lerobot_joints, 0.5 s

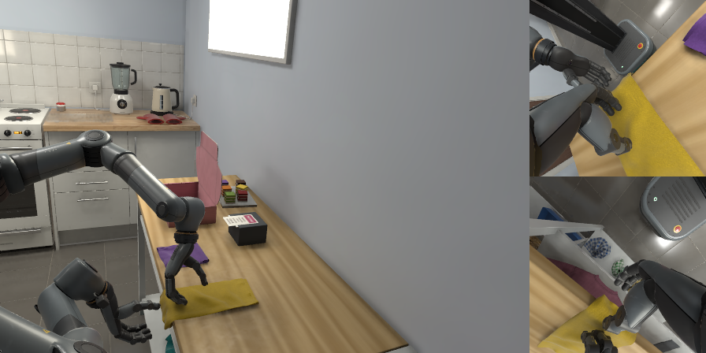R joints 61 48 -93 136 20 -86 -78, 461 -30 795, 95 11 -29, -29 -4 -96, 63, tips 16 7 123, 27 86 124, 6 87 124, -16 87 121. L joints 95 48 -93 95 121 -59 -125, 579 15 835, 49 -30 -82, 87 19 45, 55, tips 17 -11 123, 27 -82 125, 6 -83 124, -16 -83 121. Torso joints 536. Base. Camera 368 -857 1478, 39 86 -32, 92 -39 9
{"right_j1.pos": 60.5, "right_j2.pos": 48.0, "right_j3.pos": -93.0, "right_j4.pos": 135.6, "right_j5.pos": 19.5, "right_j6.pos": -85.5, "right_j7.pos": -77.6, "right_grip.pos": 66, "right_thumb_x.pos": 16.3, "right_thumb_y.pos": 6.7, "right_thumb_z.pos": 123.3, "right_index_x.pos": 27.2, "right_index_y.pos": 86.1, "right_index_z.pos": 124.2, "right_middle_x.pos": 5.6, "right_middle_y.pos": 87.2, "right_middle_z.pos": 124.3, "right_ring_x.pos": -16.2, "right_ring_y.pos": 86.6, "right_ring_z.pos": 120.9, "left_j1.pos": 95.1, "left_j2.pos": 47.7, "left_j3.pos": -93.4, "left_j4.pos": 95.2, "left_j5.pos": 120.8, "left_j6.pos": -59.4, "left_j7.pos": -124.6, "left_grip.pos": 58, "left_thumb_x.pos": 16.6, "left_thumb_y.pos": -10.7, "left_thumb_z.pos": 123.4, "left_index_x.pos": 26.8, "left_index_y.pos": -82.1, "left_index_z.pos": 124.7, "left_middle_x.pos": 5.6, "left_middle_y.pos": -83.0, "left_middle_z.pos": 124.4, "left_ring_x.pos": -15.8, "left_ring_y.pos": -82.8, "left_ring_z.pos": 120.7, "t1.pos": 536.4, "forward.pos": 0.0, "left.pos": 0.0, "turn_left.pos": 0.0}

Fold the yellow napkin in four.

{"right_j1.pos": 60.6, "right_j2.pos": 47.9, "right_j3.pos": -92.9, "right_j4.pos": 135.6, "right_j5.pos": 19.7, "right_j6.pos": -85.6, "right_j7.pos": -77.5, "right_grip.pos": 66, "right_thumb_x.pos": 16.4, "right_thumb_y.pos": 6.3, "right_thumb_z.pos": 123.3, "right_index_x.pos": 26.8, "right_index_y.pos": 85.6, "right_index_z.pos": 124.2, "right_middle_x.pos": 5.6, "right_middle_y.pos": 87.5, "right_middle_z.pos": 124.3, "right_ring_x.pos": -15.9, "right_ring_y.pos": 86.9, "right_ring_z.pos": 120.8, "left_j1.pos": 94.9, "left_j2.pos": 47.7, "left_j3.pos": -93.6, "left_j4.pos": 95.4, "left_j5.pos": 120.7, "left_j6.pos": -59.1, "left_j7.pos": -124.5, "left_grip.pos": 62, "left_thumb_x.pos": 16.7, "left_thumb_y.pos": -11.5, "left_thumb_z.pos": 123.4, "left_index_x.pos": 27.7, "left_index_y.pos": -90.4, "left_index_z.pos": 124.6, "left_middle_x.pos": 5.6, "left_middle_y.pos": -82.4, "left_middle_z.pos": 124.4, "left_ring_x.pos": -15.5, "left_ring_y.pos": -83.0, "left_ring_z.pos": 120.7, "t1.pos": 536.2, "forward.pos": 0.0, "left.pos": 0.0, "turn_left.pos": 0.0}
